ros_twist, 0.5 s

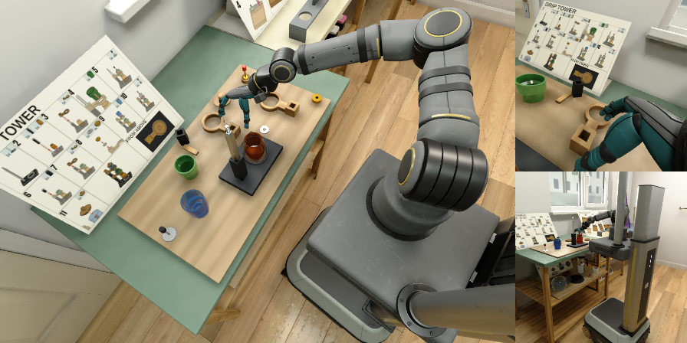R 540 18 824, -6 47 -88, 99 14 0, 74, tips 13 -4 105, 18 82 105, 3 82 105. Base. Camera 137 320 1486, 33 -29 -90, -77 -64 -8

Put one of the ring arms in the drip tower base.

twist: {linear: {x: -0.005, y: 0.025, z: -0.040}, angular: {x: 0.00, y: 0.00, z: 0.00}}
gripper: {position: 0.074}
thumb: {thumb_x: 0.000, thumb_y: 0.000, thumb_z: 0.000}
index: {index_x: 0.000, index_y: 0.000, index_z: 0.000}
middle: {middle_x: 0.000, middle_y: 0.000, middle_z: 0.000}
cmd_vel: {linear: {x: 0.000, y: 0.000}, angular: {z: 0.000}}
